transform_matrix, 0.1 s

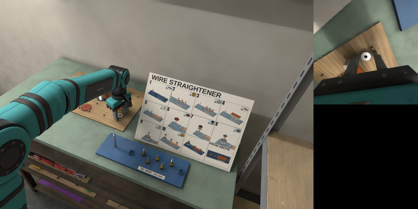R 697 -214 22, 0 0 -100, -77 64 0, 42. Camera -41 -347 763, 74 -4 -67, 1 -100 7
matrix: -0.636 -0.772 0.000 0.697 -0.772 0.636 0.002 -0.214 -0.002 0.002 -1.000 0.022; gripper: 0.042

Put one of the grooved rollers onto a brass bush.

matrix: -0.636 -0.772 -0.001 0.697 -0.772 0.636 0.003 -0.214 -0.002 0.002 -1.000 0.022; gripper: 0.018
